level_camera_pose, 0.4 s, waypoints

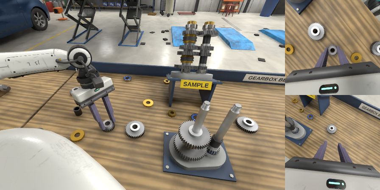R 471 309 202, -14 83 54, 97 0 25, 47. L -136 424 339, 18 97 -16, -67 0 -74, 38. Base. Head 40 40. Camera 455, 0 64 76, 100 0 0
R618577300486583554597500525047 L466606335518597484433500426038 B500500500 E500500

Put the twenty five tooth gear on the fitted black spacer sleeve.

L469592334518597484433500426000
